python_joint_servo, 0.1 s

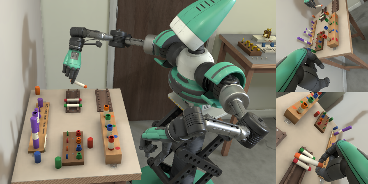R joints 87 56 -59 93 95 -77 -38, 568 -228 125, 17 -11 -98, 38 93 -4, 3, tips 15 33 125, 16 58 126, 6 44 67, -10 41 60, -21 40 54. L joints 95 68 -57 69 112 -97 -72, 526 422 187, 18 3 -98, -23 97 -1, 14, tips 15 -26 125, 15 -67 126, 6 -43 74, -10 -40 66, -22 -39 59. Torso joints 220. Base. Camera 956 1001 843, -45 -73 -51, -88 47 9
right.servo_j([1.514, 0.986, -1.024, 1.615, 1.664, -1.341, -0.663])
right.gripper.move(0.003)
right.move_thumb(0.015, 0.033, 0.125)
right.move_index(0.016, 0.058, 0.126)
right.move_middle(0.006, 0.044, 0.067)
right.move_ring(-0.010, 0.041, 0.060)
right.move_little(-0.021, 0.040, 0.054)
left.servo_j([1.658, 1.184, -0.993, 1.211, 1.961, -1.693, -1.249])
left.gripper.move(0.014)
left.move_thumb(0.015, -0.026, 0.125)
left.move_index(0.015, -0.067, 0.126)
left.move_middle(0.006, -0.043, 0.074)
left.move_ring(-0.010, -0.040, 0.066)
left.move_little(-0.022, -0.039, 0.059)
torso.move(0.220)
base.move(0.000, 0.000, 0.000)

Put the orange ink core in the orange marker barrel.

right.servo_j([1.558, 1.012, -1.059, 1.819, 1.509, -1.268, -0.509])
right.gripper.move(0.000)
right.move_thumb(0.015, 0.039, 0.123)
right.move_index(0.016, 0.053, 0.124)
right.move_middle(0.006, 0.044, 0.066)
left.servo_j([1.657, 1.185, -0.993, 1.212, 1.961, -1.692, -1.250])
left.move_thumb(0.014, -0.026, 0.124)
left.move_middle(0.006, -0.044, 0.075)
left.move_little(-0.021, -0.039, 0.059)
